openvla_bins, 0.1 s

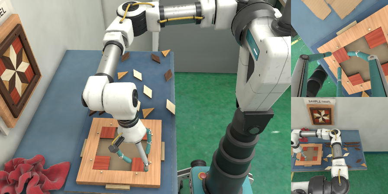R -16 211 851, 15 72 68, -43 -57 70, 63, tips 0 -37 199, 33 19 199, -33 19 200. Base. Camera 799, -2 -72 -70

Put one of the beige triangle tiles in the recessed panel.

127 120 136 128 127 128 65 128 128 128 128 128 128 128 128 128 128 128 128
